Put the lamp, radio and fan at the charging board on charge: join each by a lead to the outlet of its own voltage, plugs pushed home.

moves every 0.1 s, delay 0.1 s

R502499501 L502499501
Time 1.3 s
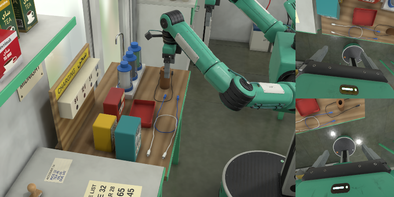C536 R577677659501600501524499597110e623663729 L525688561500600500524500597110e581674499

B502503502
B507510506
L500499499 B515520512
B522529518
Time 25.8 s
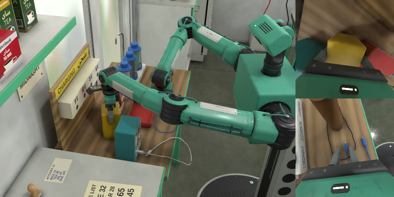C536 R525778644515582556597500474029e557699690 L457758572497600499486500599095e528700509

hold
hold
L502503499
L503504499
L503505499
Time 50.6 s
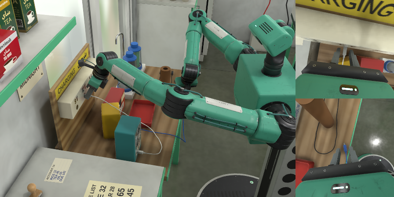C536 R549773642491587549598500519030e572694700 L434726567454588509521501598029e529686501

R500523502
R500519501e495507499
R501514500e495505497
R501511499e496505499
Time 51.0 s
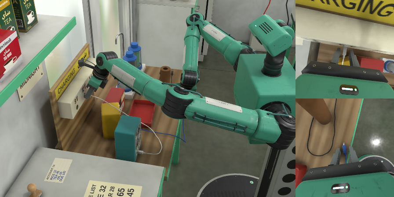C536 R549784643491587549598500519030e569699699 L434727567454588509521501598029e529686501

R501507499e497503499
R501504499
hold
hold
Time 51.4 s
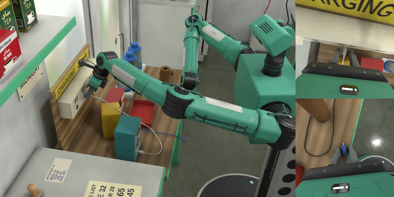C536 R549785643490586549598500519029e569700699 L434726567454588509521501598029e529686501

hold
hold
R501501499499500499471
R501499499
hold
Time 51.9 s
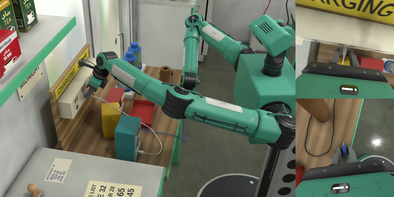C536 R549785643491587549598500519021e569700699 L434727567454588509521501598029e529687501

hold
hold
R499492499500499500500 L504491498501500503500
R496483498500498500500 L508482497
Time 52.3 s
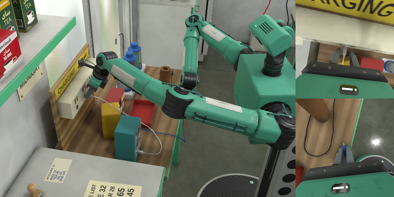C536 R549785643491587549598499520012e569700699 L434726567454588509521501598029e529687501

R488475494500495500500 L514474494501498500500
R478472490500491500500 L517473493500495497500
R466473486500487500500 L517481491499490493500
R458475483499485500500e488481487 L516491490500486490500
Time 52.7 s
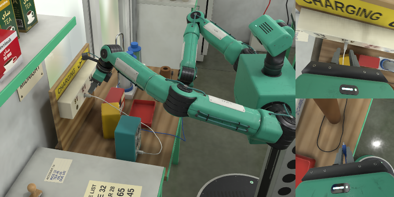C536 R539774639485587547595499532012e568694698 L441716565455589505513500599029e531679497

R455476482499484500500e487481486 L517494489500485489500
R455475481499483500500e488484486 L519492487500484489500
R456474481499483501500e489486486 L520490486501484490500
R457474481499483501500 L519492487501485490500
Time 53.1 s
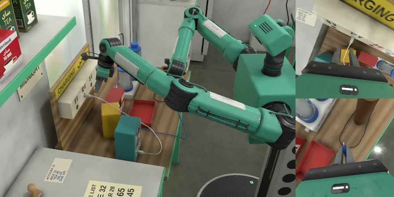C536 R521765632476588541586499551012e564688693 L447714561468595498492499600029e532677499

R456474481499483500500 L516492488501486491500
R456475482499484500500 L513493490501488492500
R457474482500484500500 L510495492502491494500
R457474482500484501500e489490486 L508496494501494496500
